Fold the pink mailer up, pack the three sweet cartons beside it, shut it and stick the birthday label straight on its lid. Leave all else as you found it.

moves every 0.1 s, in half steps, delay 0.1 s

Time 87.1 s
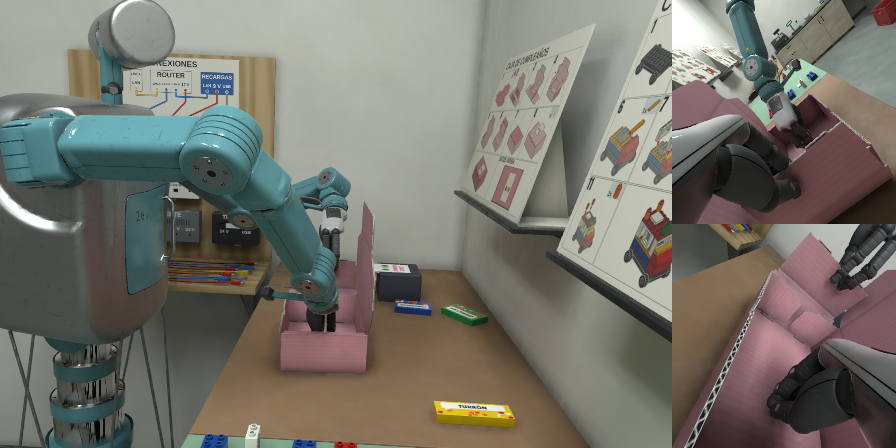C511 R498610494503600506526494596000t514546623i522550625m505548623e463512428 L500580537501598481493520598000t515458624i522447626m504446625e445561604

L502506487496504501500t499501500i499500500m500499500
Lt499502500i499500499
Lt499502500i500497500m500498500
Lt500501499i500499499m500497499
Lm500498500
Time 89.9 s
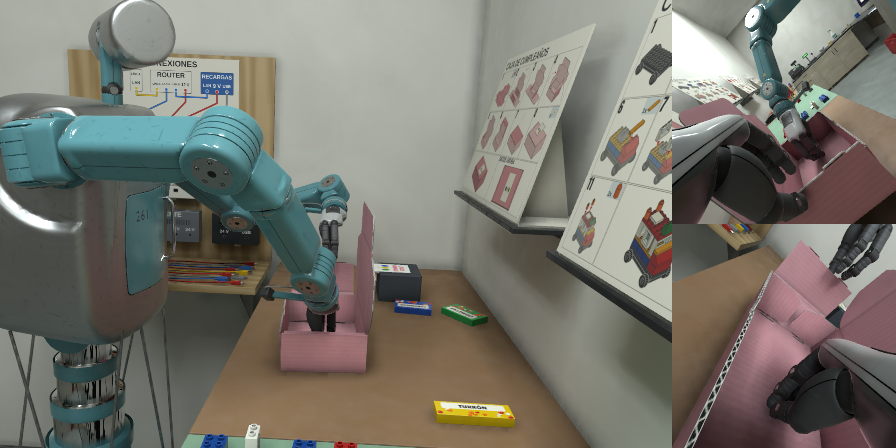C511 R498610494502600506526494596000t514546623i522550625m505548623e463512428 L499579552503589455496545589025t515474624i521434626m504434625e434565613

L498526566468498500500t500501500i500498500m500498500
L498536551472498498500t500506500i500494500m500494500
L499542536477498499500t500502500i500498500m500498500
L501544516483500499500t500507500i500493500m500493500
L504542499487502500500t500502500i500499500m500499500
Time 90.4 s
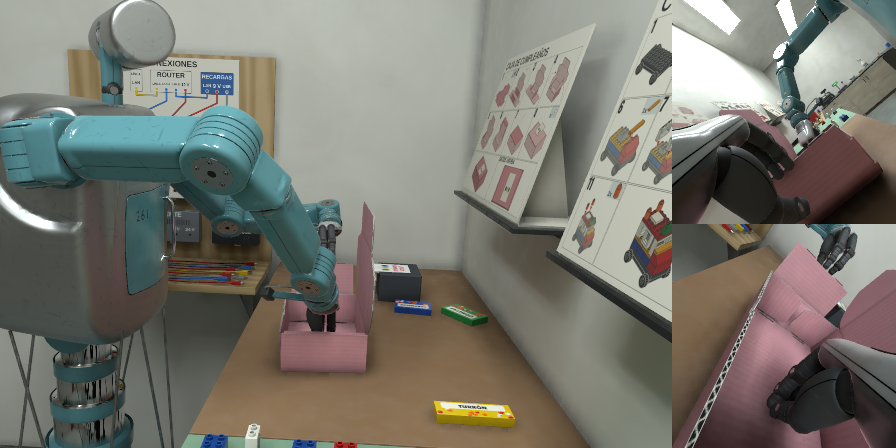C511 R498610494502600506526494596000t514546623i522550625m505548623e463512428 L498587565505574433495567574035t515478624i521428626m504428625e429569611

L505534477492504501500t500506500i500494500m500494500
L505524463496506501500t500502500i500499500m500499500
L504514446t500506500i500494500m500494500
L504508436502502499500t500501500i500499500m500499500
L505506431t500504500i500495500m500495500
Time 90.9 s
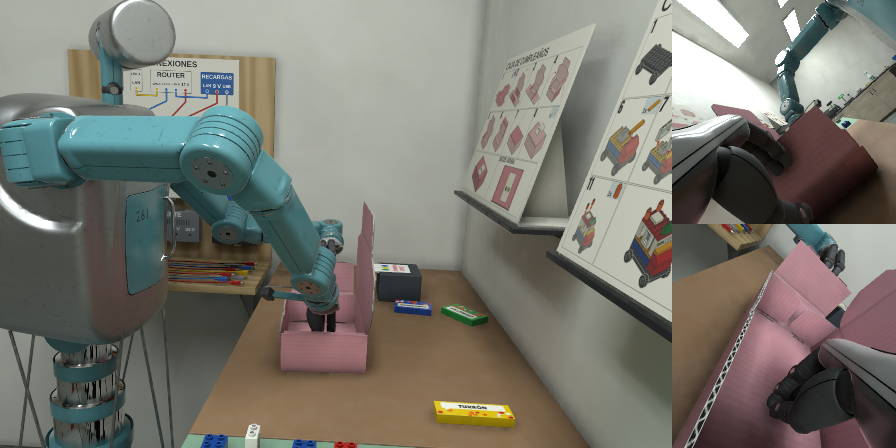C511 R498610494502600506526494596000t514546623i522550625m505548623e463512428 L499593556502571429497571571047t515484624i521422626m504422625e431573604

L505506431t500502500i500498500m500498500
L505504431t500504500i500496500m500497500
L505506431504500501500t500501500m500499500e504508480
L504506436517500501500
L504508446528500502500
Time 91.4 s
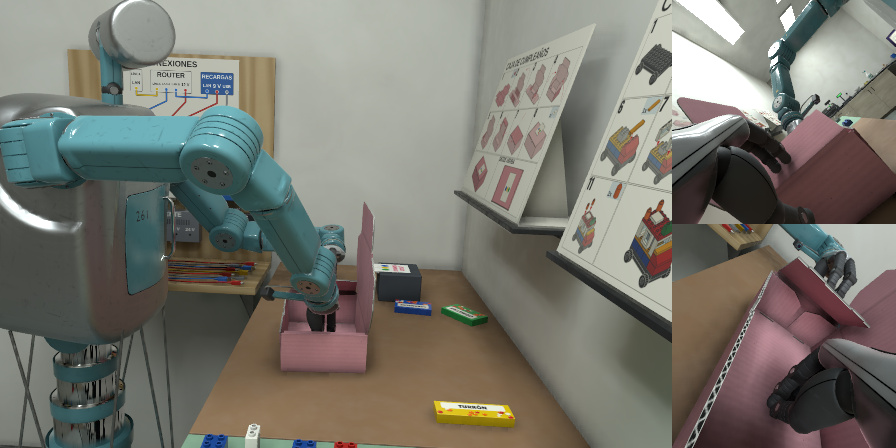C511 R498610494502600506526494596000t514546623i522550625m505548623e463512428 L500594537502573432498568573054t515488624i521418626m504419625e433575598

L503510465534498502500t501495500i500503500m500502500
L503512482536498501500t501492500i500505500
L501512491535496493500
L498514494533494485500t500493499i500504499m500503500
L497518497529492480500i500504499m500504500
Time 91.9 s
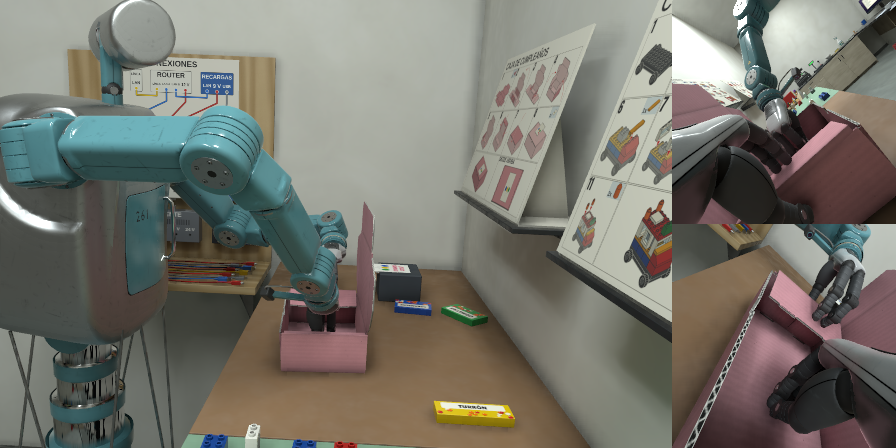C511 R498610494502600506526494596000t514546623i522550625m505548623e463512428 L500597531506591458497542591047t515483625i521421626m504420625e435572601

L497520497527490479500t500494499i500504499
L497520499522492478500i500504500m500503500
L498520501520494477500t501496500
L496520501517494475500t501496500i500503500m500502500
L497520503517496475500t500496500i500503500m500502500
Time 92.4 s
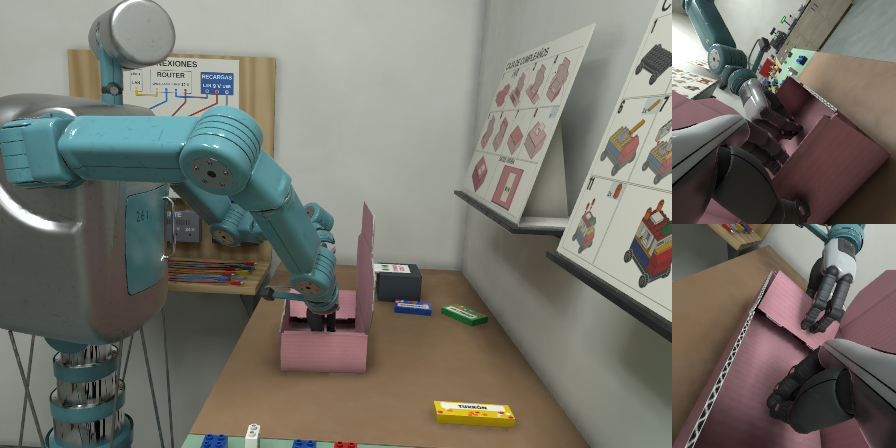C511 R498610494502600506526494596000t514546623i522550625m505548623e463512428 L499601532528594480496521598038t515478624i521426625m504425625e430573605

L497520505516496478500t500496500i500503500m500502500
L497520505516496478500t500496500i500504500m500503500
L499518504517498480500t500495500i500504500
L499516504517500482500t501495499i500505500m500503500
L499514504515500482500t501494498i500505499m500504499
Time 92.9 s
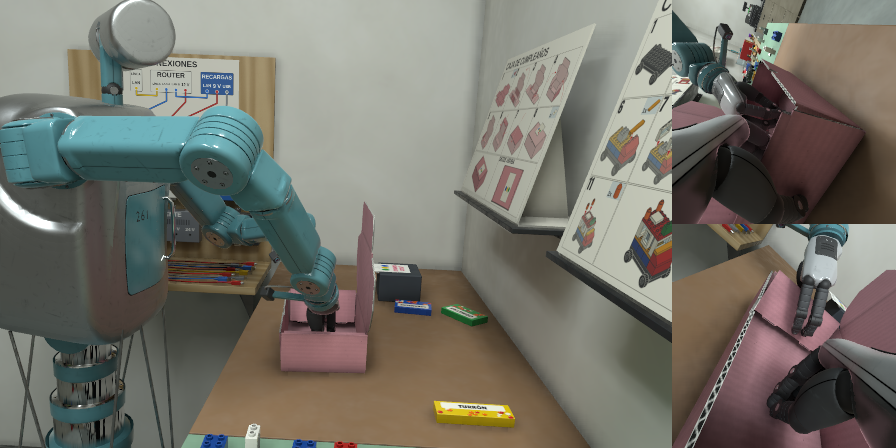C511 R498610494502600506526494596000t514546623i522550625m505548623e463512428 L499605533547588495497507600029t515473624i521429625m504429625e426575606

L500514506512498484500t501494498i500507499m500504499
L502514506507498483500t500494499i500507499
L504512507505500482500t501494499i500508499m500502500
L505510509503500482500t501493499i500508499m500502500
L507510508503500482500t501492498i500509498m500503499
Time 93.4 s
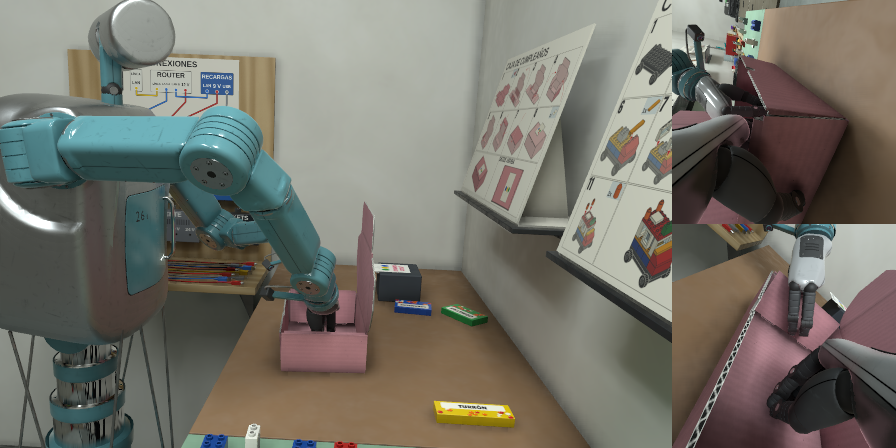C511 R498610494503600506526494596000t514546623i522550625m505548623e463512428 L499606534562579502497501600022t515468623i521431625m504433624e421577607

Lt501492498i499510498m500504499
Lt501491498i499511497m500504499
Rt505527486 Lt501491497i499512497
Lt502489497i500512497m501504499
Lt502488497i500513497
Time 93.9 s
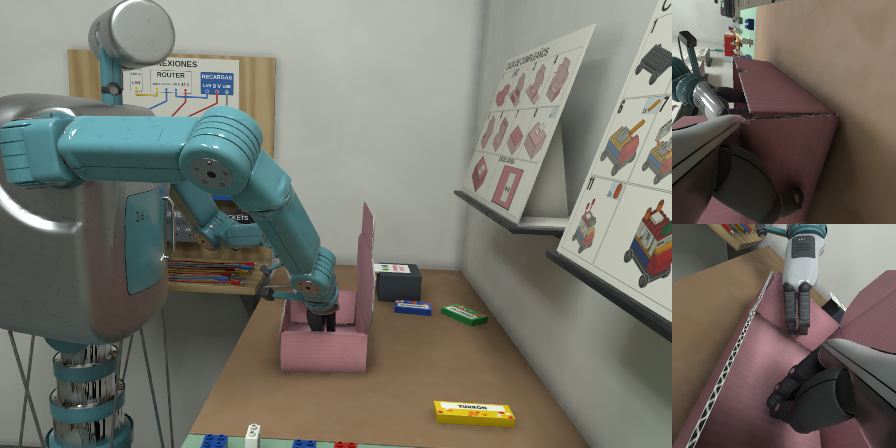C511 R498610494503600506526494596000t514546623i522550625m505548623e463512428 L499606534567575502497500600017t515466622i521433625m504435624e419578607

Lt502487496m500505499
Lt502486496i499513497m500505499
Lt502485495i499514496m500506498
Lt503484495i499515496m500506498
Lt503483494i499516495m500507498
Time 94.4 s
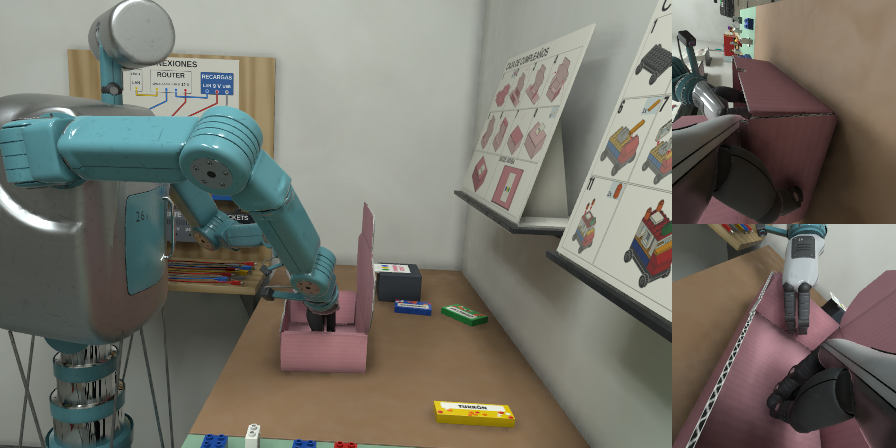C511 R498610494503600506526494596000t514546623i522551625m505548623e463512428 L499606534567575502497500600014t515465622i522435625m504437624e419578607

Lt503482494
L507508502499498496500t503481493i498516495m500507498
L505516503501498489500t504479492i498517494m500507497
L505522503501500485500t505478492i499517494m501508497
L504528501501500485500
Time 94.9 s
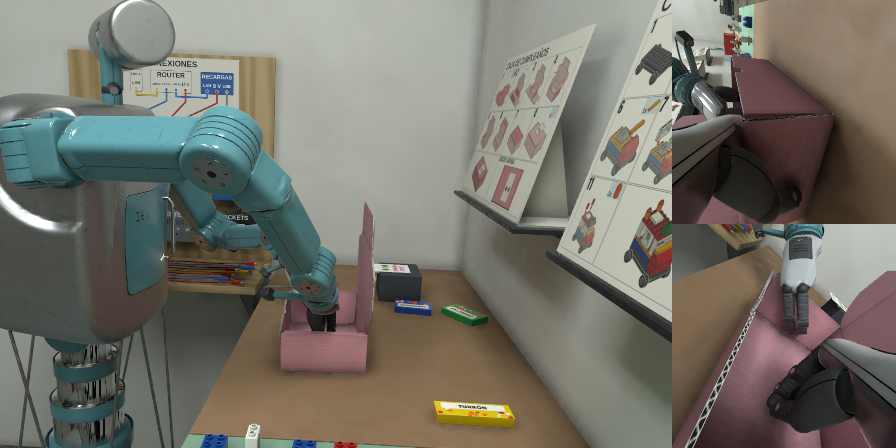C511 R498610494503600506526494596000t514546623i522551625m505548623e463513428 L499607534571571503496500600010t513464622i520438624m504439624e417579607

L504532501501500489500t504476490i500516494
Lt504475489i499515494m500506497
L503532503500504494500
hold
hold
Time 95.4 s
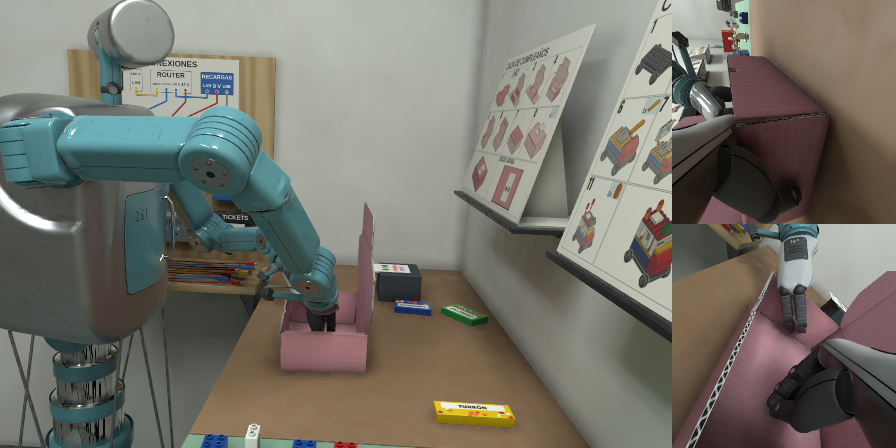C511 R498610494503600506526494596000t514546623i522551625m505549623e463513428 L500607535573569504494500600006t514463622i521443623m505442623e416579607

L503516501t504478491i499511496m500503499
L503504501t504480492i499509496
L504502501t504482493i499509496m500502499
L504502499t503483494i499509497
Lt502484494i499508497
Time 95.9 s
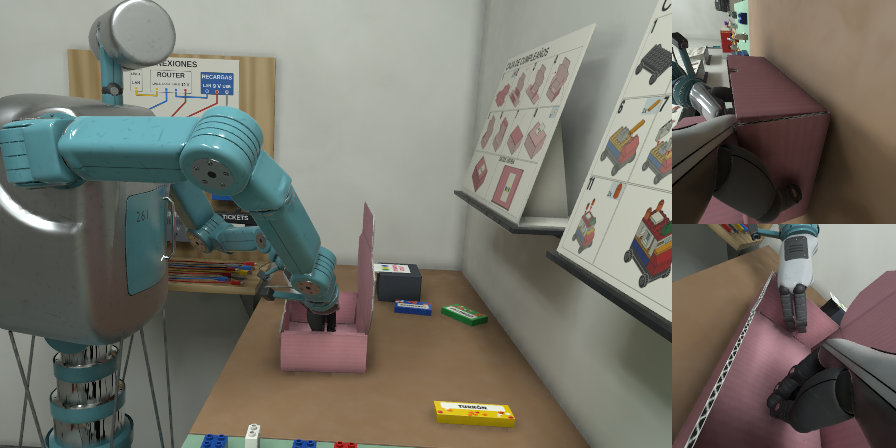C511 R498610494503600506526494596000t514546623i522551625m505548623e463512428 L500607535573568504495499600006t515463622i521442624m505441624e416579607

Lt501485494
L504512501m500502499
L503518501i499507497
L503526501
L503532501
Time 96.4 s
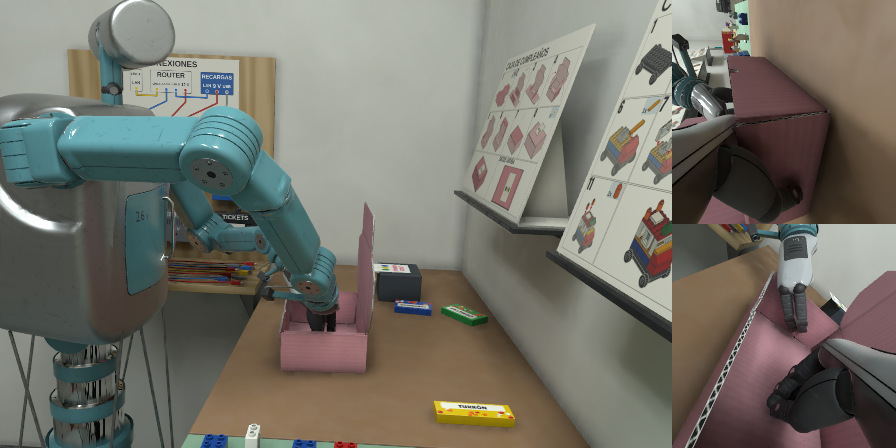C511 R498610494503600506526494596000t514546623i522551625m505548623e463513428 L500607534574567504495500600007t515464623i521442624m504442623e415579607

Lt502485495
Lm500501500
hold
hold
L503518503t504477490i500511495m500504498
L504506505t504475489i500512495
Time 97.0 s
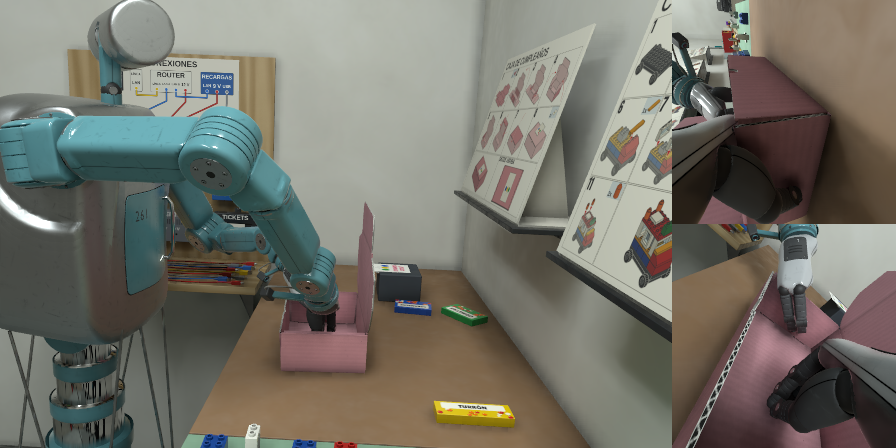C511 R498610494503600506526494596000t514546623i522551625m505548623e463513428 L500607534573568504495500600006t514464623i520443623m504442623e416579607

L503506503499504492500t505473488i500514494m500506497
L504506501t504474489m500506498
hold
Li499514494
hold
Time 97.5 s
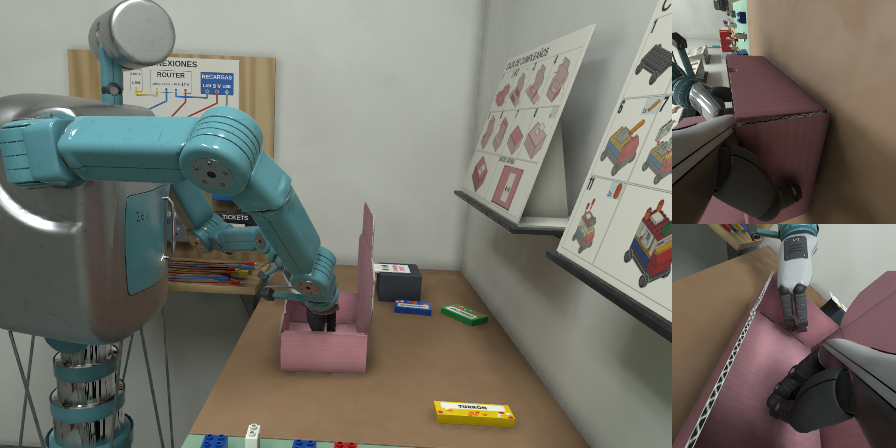C511 R498610494503600506526494596000t514546623i522551625m505548623e463513428 L500607535574568505494499600004t515462623i521444623m504443623e415579607

hold
L503514501t502477490i499512495m500505498
L503520503t502479491i499511496m500504498
L503526503t502481492i499509496
L504532505t503482493i499508497m500503499
L504534505t503482493
Lt503483493m500502499
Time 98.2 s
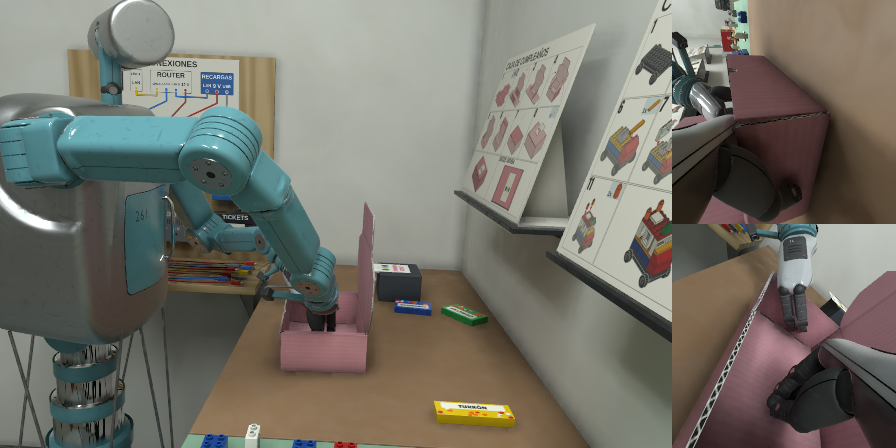C511 R498610494503600506526493596000t514546623i522551625m505549623e463513428 L500607535573568505494500600004t514463623i521444623m504443623e415579607

Lt503483494i500507497
L504532505
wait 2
L503518503t503484495i499506498
L503508503t502488496i499504498m500501499
L504506501t501496499i500502499m500501500
L504506501t500501500i501501500m500501500
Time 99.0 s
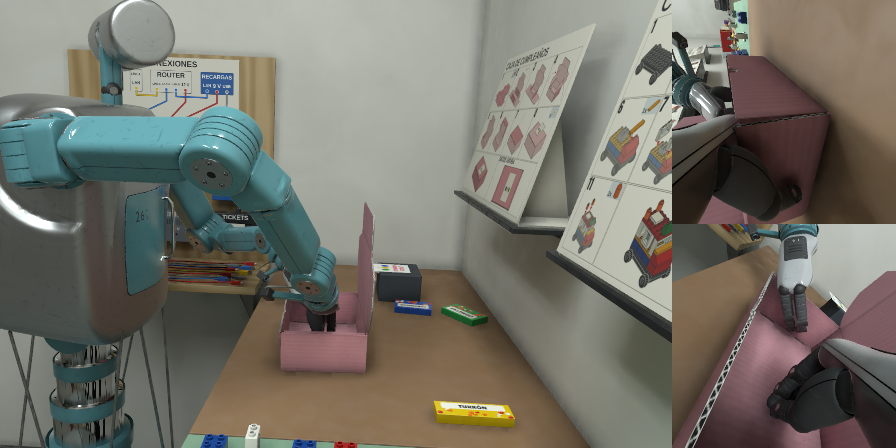C511 R498610494503600506526494596000t514546623i522551625m505548623e463513428 L500607535573568505494499600005t515463623i521443624m504442623e416579607

Lt499500500m500501500
hold
hold
Li499502499
Lt499497499
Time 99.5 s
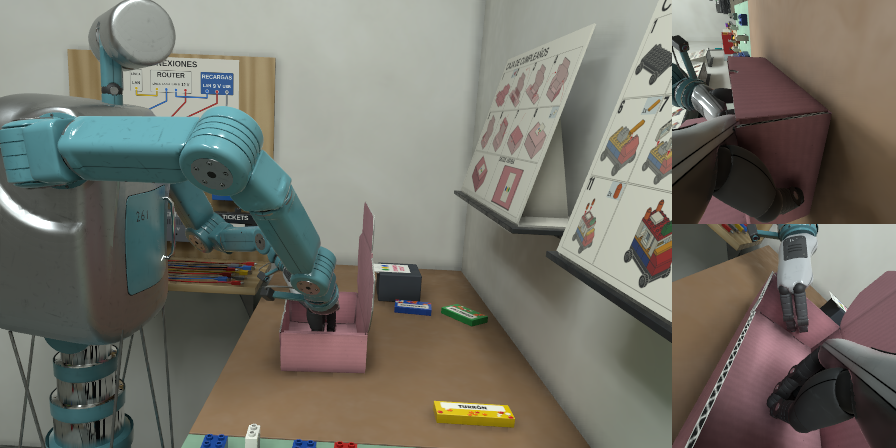C511 R498610494503600506526494596000t514546623i522551625m505548623e463513428 L500606534574567503496500600008t514466623i521443624m504443623e415579607

Lt499496498m500501499
Li500502499
Lt499495498
Li500503499
L504510505t501499500i499497501m500497502
L504512505t501496499i499499500m500499501
L502514506t501493498i499502499
L502516506m500502499
Li500504499
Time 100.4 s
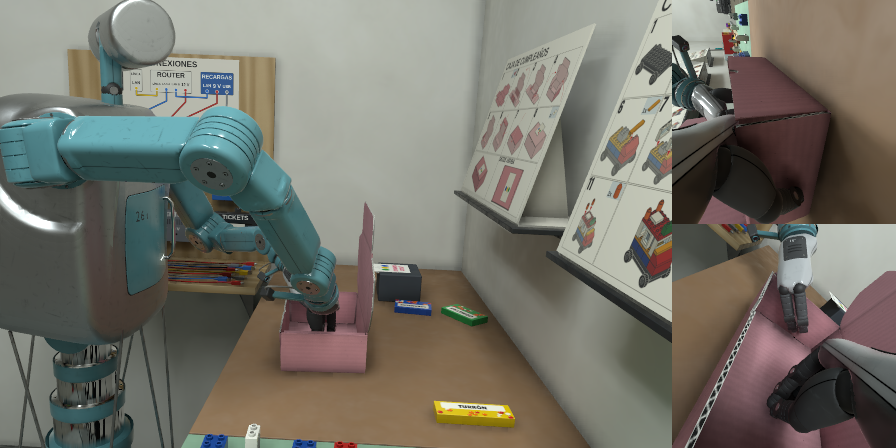C511 R498610494503600506526494596000t514546623i522551625m505548623e463513428 L500606534574567504495500600009t515465623i521442624m504441624e415579608

Lt501491498i500505499m501503499
Lt502484495i500509497m501505498
Lt502481493i500510496
L503516503t502481493i500510496m500505498
Lt502481493m500505498
hold
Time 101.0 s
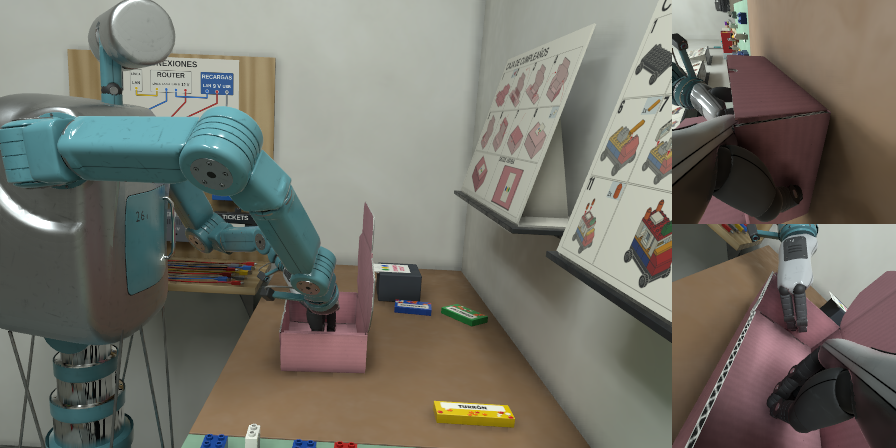C511 R498610494503600506526494596000t514546623i522551625m505548623e463513428 L500607535574567504495499600004t515463623i522445623m504444623e415579607

hold
L501522504
L501528504
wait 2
L503530503t503482493i499508497m500503499
L503532503t503485494i499506498m500502499
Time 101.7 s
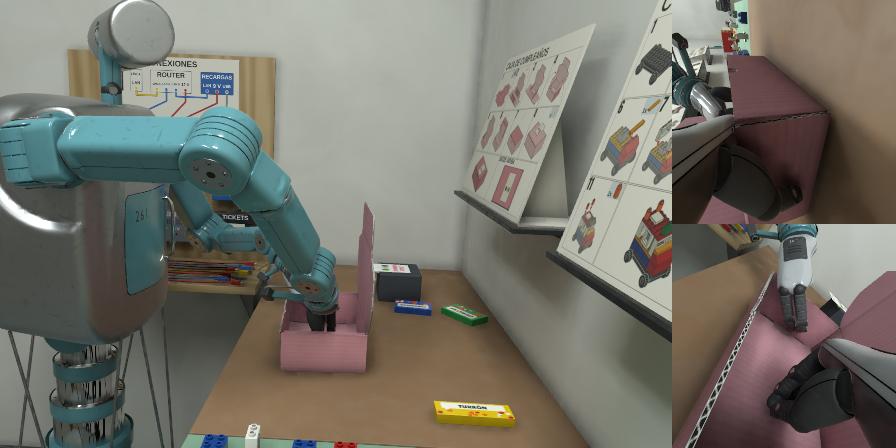C511 R498610494503600506526494596000t514546623i522551625m505548623e463513428 L500607535574567504494500600004t514464623i522445623m504444623e415579607

L501536504t502487496i499504499m500501500
L501538504t502488496i499503499
Lt502489497
Lt503490497i500502499m500501500
hold
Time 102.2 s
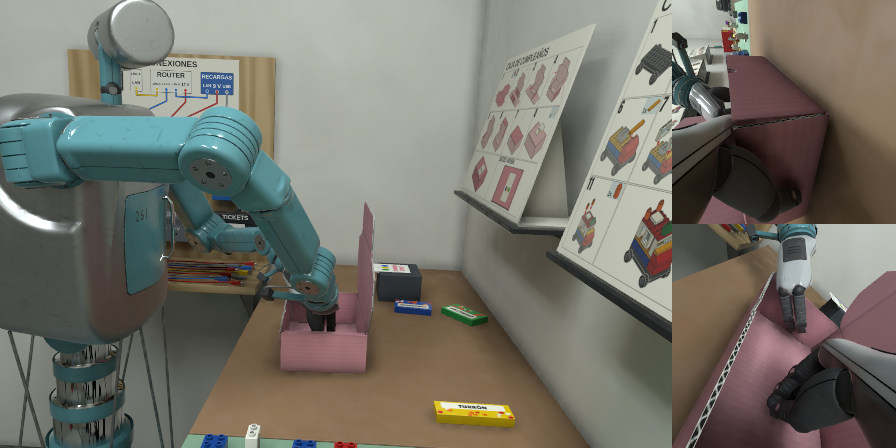C511 R498610494503600506526493596000t514546623i522551625m505548623e463513428 L500607534573568504494500600005t513465623i520445624m504444624e415579607

Lt504490498m500499500
L504532505i500501500
Lt504491498
hold
Lt503491497
hold
L504524507t503492498i500501500
L502516508t502494499i500500499
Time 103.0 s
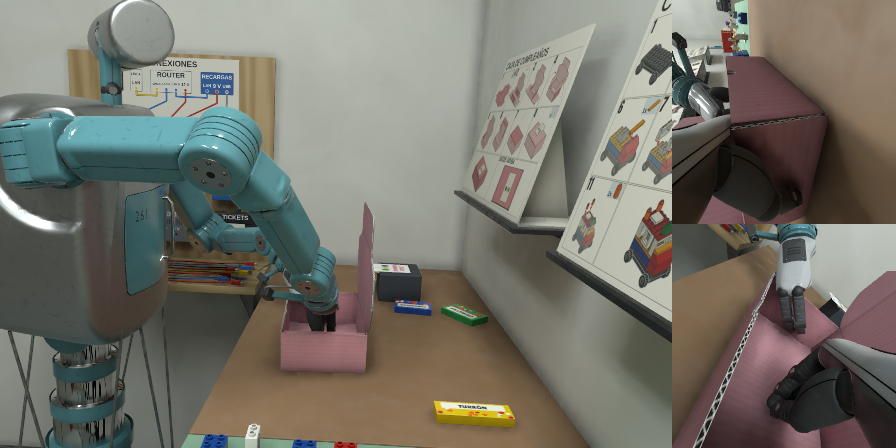C511 R498610494503600506526493596000t514546623i522551625m505548623e463513428 L500608534573568504495500600007t513466624i521445624m504443624e416579607

L503508510t501498500i500501500e485500507
L505498509498504494500t500501500i500500499
L505478509497504509500t499502500i500499500m500499500
L506458506497504524500t499500500i500501500m500501500
L507446502497504535500t500501500i500502500m500500499
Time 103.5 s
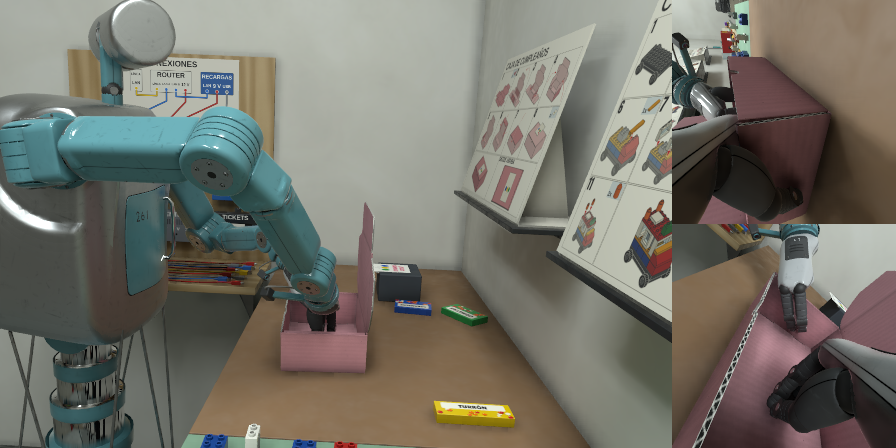C511 R498610494503600506526494596000t514546623i522551625m505548623e463512428 L500604535569572504495499600010t513466624i521441624m504441625e420577608

L505444503498502539500t500503500i500500499m500499499
L505444503496500539500t500505500i500498499m500496499
L508442499493498538500t500502500i499500499m500498500
L513434494488490535500t501504500i499496500m500496501
L517426488483478531500i500495501m500496501
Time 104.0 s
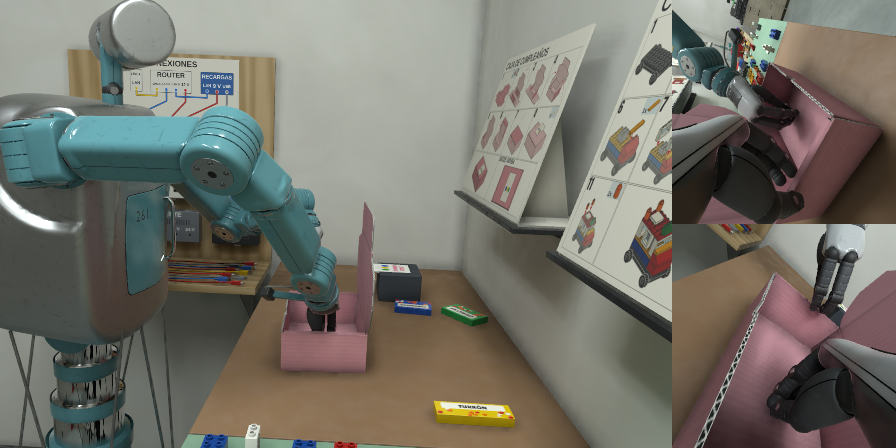C511 R498610494502600506526494596000t514546623i522551625m505549623e463512428 L500590535541591500495502600016t513470624i521440624m504438624e436568606

L524418484476466524500t502504500i501494501m500495501
L527412479471456520500i501496501
L527410474468452517500t501503500i500495500m500496500
L525410473466450517500i500496500m500497500e527498460
L518408471466448517500t500504500i500496500m500496500e528498455
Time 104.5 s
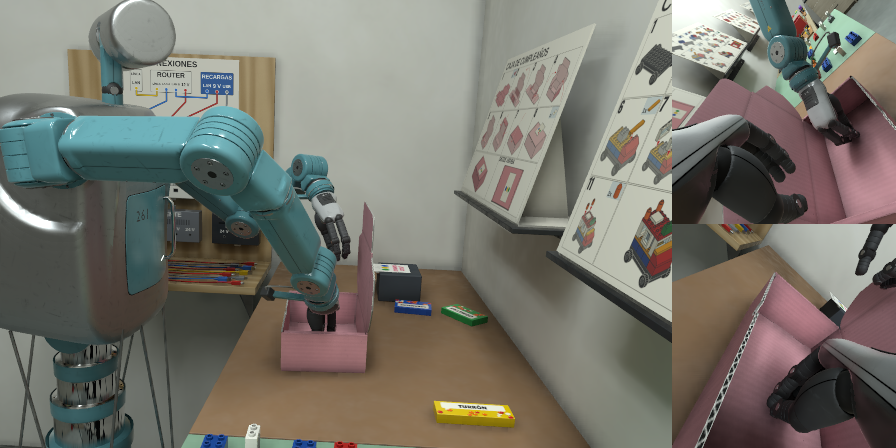C511 R498610494502600506526494596000t514546623i522551625m505549623e463513428 L505566529523596487458522588027t515474624i521432625m504432625e445566598

L511408469468448517500e529492453
L504410467468450517500t501504500i500497500m500497500
L499410465466450517500i500497500m500497500
L497412463465448515500t500503500i500497500
L501420464468448517500t500503500i500497500m500497500e536464457
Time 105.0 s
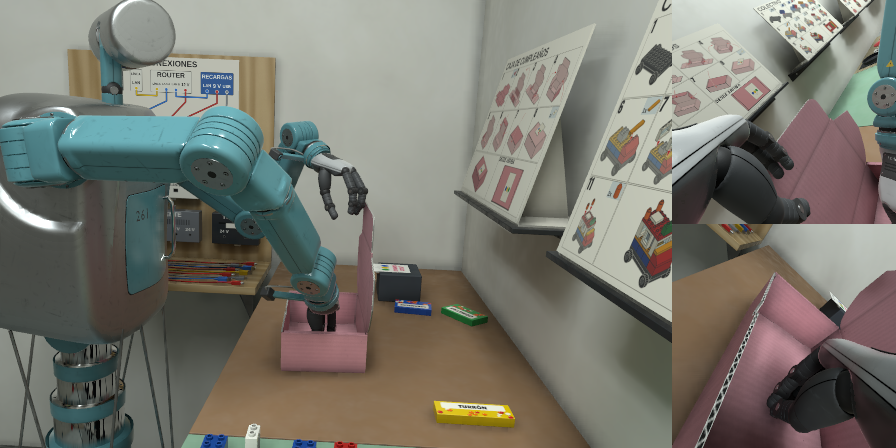C511 R498610494502600506526494596000t514546623i522551625m505549623e463513428 L506541520519592467419534548036t515479624i521427625m504427625e454561583

L521456474468450517500t500503500i500497500e526468483
L542496486468452517500t500503500m500497500e510488493
L547520495475460512500e498508492
L539524498482474508500m500499500e494510500
L523518501490486503500e495506504
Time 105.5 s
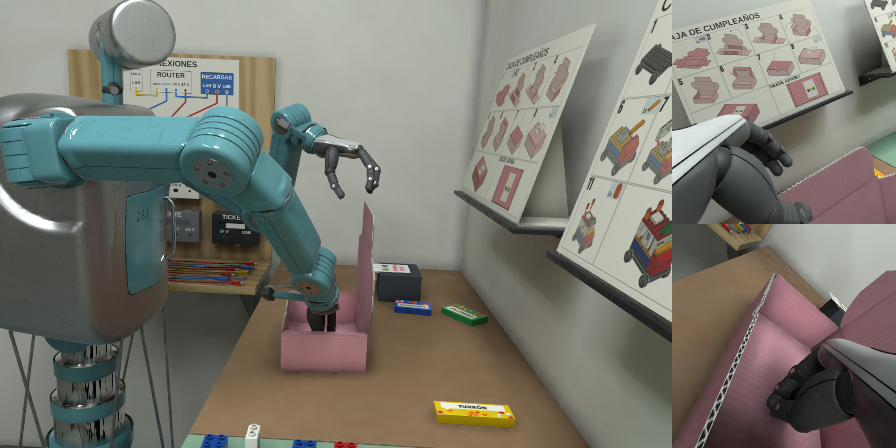C511 R498610494502600506526494596000t514547623i522551625m505549623e463513428 L513534514524584452404529502044t515482624i521424625m504423625e457558580

hold
L503504501500500500500
L502502499
L502506499
L505528496t500496500i500502500m500501500
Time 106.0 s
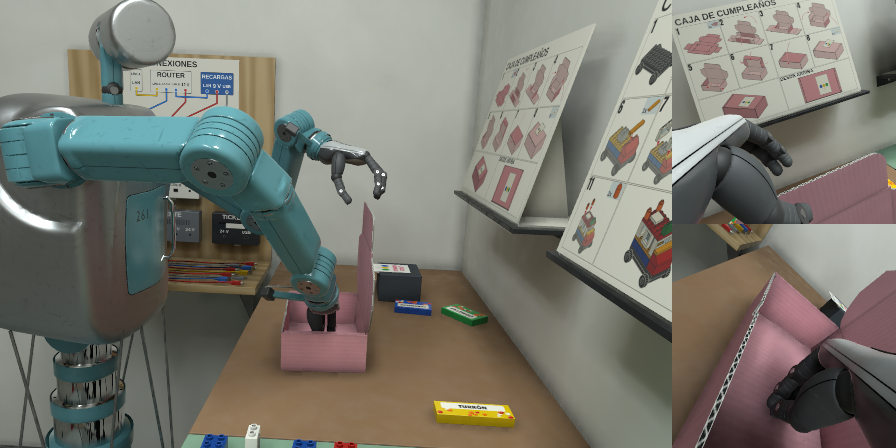C511 R498610494502600506526494596000t514547623i522551625m505549623e463513428 L515536514525583450404528498044t515483624i521424625m504423625e456559580

L509550495t500498500m500502500
L510550497t500495500i500502500m500501500
L506536498t501488498i500507499m500504499
L506520500t500497500i500504500m500504500
L509510501t500498501i500503501m500504501
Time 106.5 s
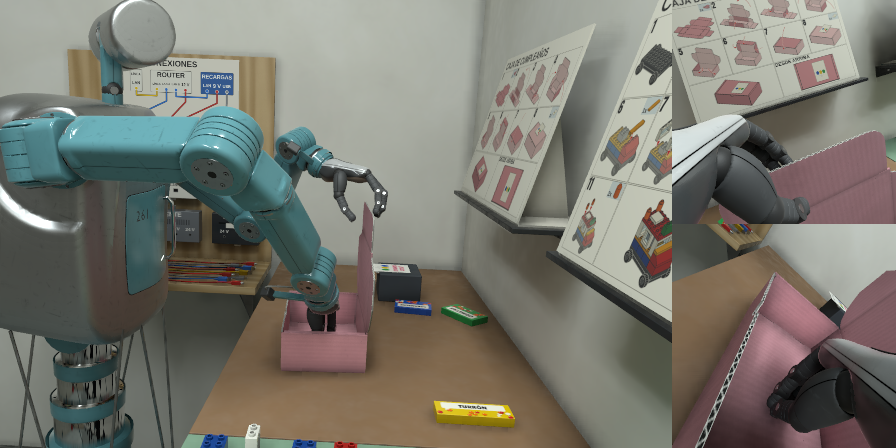C511 R498610494502600506526494596000t514547623i522551625m505549623e463513428 L516546513526583450404528498030t516473623i521430625m504427625e452564582

L511504501t499500501i500502501m500504501
L513500500i500504500m500505500
L513498502499500498500t500496500i500505500m500506500
L515500501499500496500t501494499i500504499m500502499
L516502503501500496500t500499500i500502500m500502500
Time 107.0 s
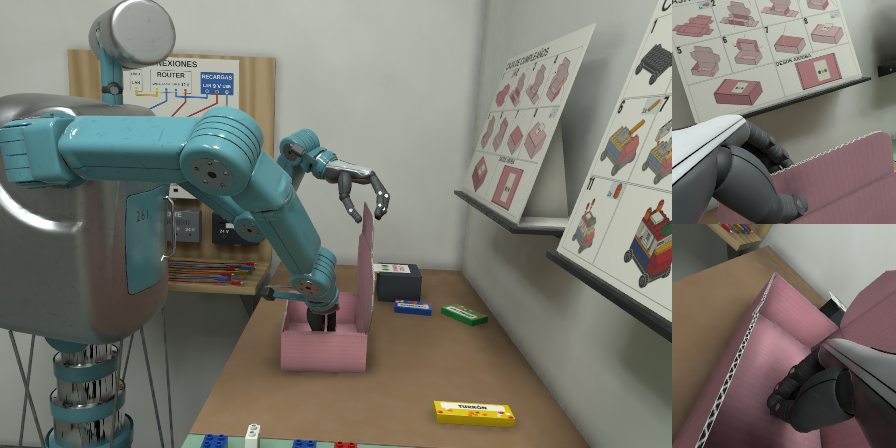C511 R498610494502600506526494596000t514547623i522551625m505549623e463513428 L519546514527582450404529498022t515472624i521435625m504434625e452564582

L513500502t500499500i500501500
L509500501t501489497i500508498m500505499
L504500501499500498500t502477492i499516495m500509497
Lt503473489i499518493m500510496
Lt501485494i499509497m500506498
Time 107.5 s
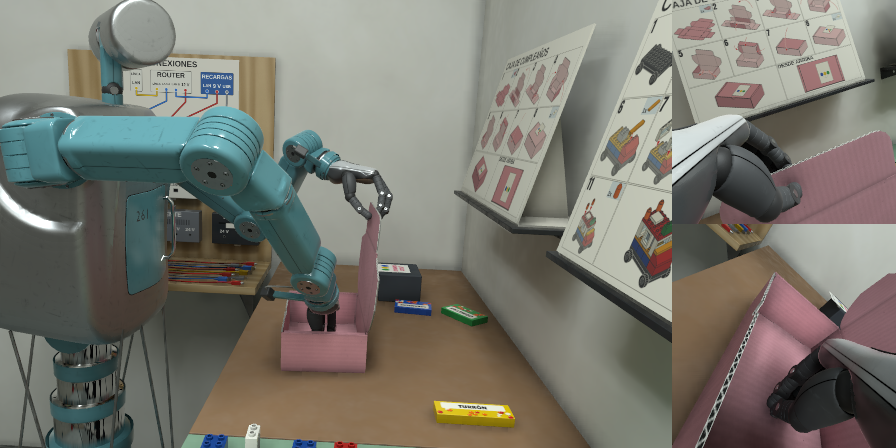C511 R498610494502600506526494596000t514547623i522551625m505549623e463513428 L521546514528582450405531498000t517458620i521444623m504442623e452564582

Lt502483492i499513494m500505498
Le504494505
L504500499t502482492i500516493m500504499e511480526
Lt502482492i500517493m500504499e515462546
Lm500504499e517454551
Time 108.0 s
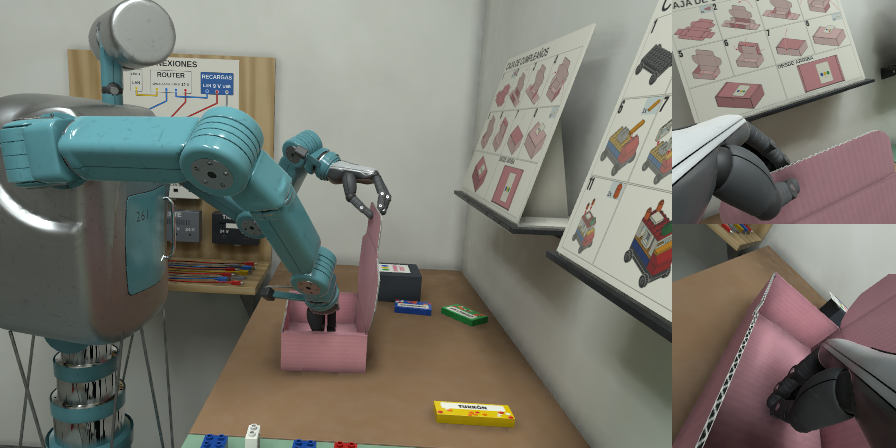C511 R498610494502600506526494596000t514547623i522551625m505549623e463513428 L521546514528582451405531498000t516457621i520444623m504446622e454560587

Lt502481492i500518493m501505499e516450549
Lt503480491e513450546
L496504501500500487500t503479491i501519492m501506498e497476537
L487504498500500473500
L482506497501500464500t500478489
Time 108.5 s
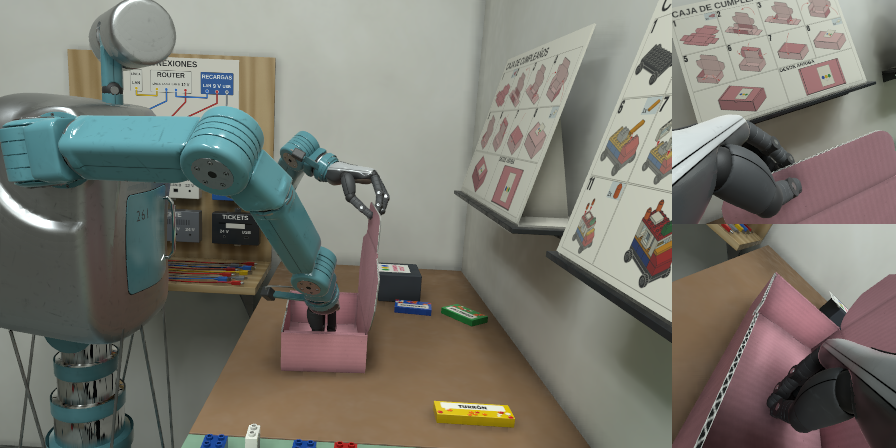C511 R498610494503600506526494596000t514547623i522551625m505549623e463513428 L520546514537579451409541497000t518458622i523445624m505447623e455552598

L482510497502502460500
L480510498502502460500
L480512496500500462500
L482516497502500461500
L482522497502500460500t500479490i496521490m500506497e454546507
